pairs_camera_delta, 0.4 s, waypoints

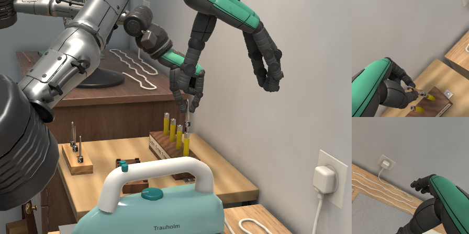R 67 -50 726, -4 95 30, 97 -3 22, 96, tips 15 -12 123, 21 106 124, 4 106 125, -13 107 122, -28 104 102. L 27 -23 1213, 1 95 30, -100 4 -7, 0, tips 15 -37 125, 17 -56 125, 6 -45 63, -10 -42 56, -22 -42 51. Base. Camera 1311, 4 -95 -30

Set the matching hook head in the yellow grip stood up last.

R: position x=+0 y=+0 z=+0 thumb thumb_x=+0 thumb_y=+0 thumb_z=+0 | L: position x=+0 y=+11 z=+4 rotation rx=+0.3 ry=+0.0 rz=+0.0 grip=+1 thumb thumb_x=+1 thumb_y=-9 thumb_z=-3 index index_x=+1 index_y=+8 index_z=-3 middle middle_x=+0 middle_y=+1 middle_z=+1 ring ring_x=+0 ring_y=+1 ring_z=+1 little little_x=+0 little_y=+0 little_z=+0 | base forward=+0 left=+0 turn_left=+0.0
